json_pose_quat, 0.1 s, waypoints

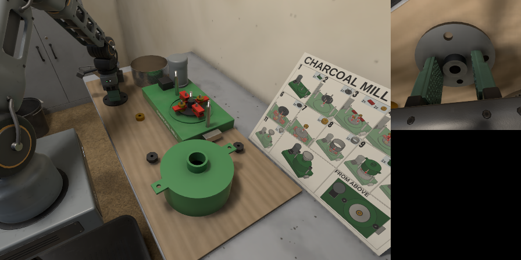R 341 376 34, 0 0 -100, 27 96 0, 38. Base. Camera 243 -420 521, 37 64 -67, 87 -50 1
{"arm": {"position": [0.341, 0.376, 0.034], "rotation": [0.001, 0.136, 0.991, 0.001], "gripper": 0.038}, "base": [0.000, 0.000, 0.000]}

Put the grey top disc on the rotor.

{"arm": {"position": [0.340, 0.376, 0.032], "rotation": [0.000, 0.131, 0.991, 0.004], "gripper": 0.000}}
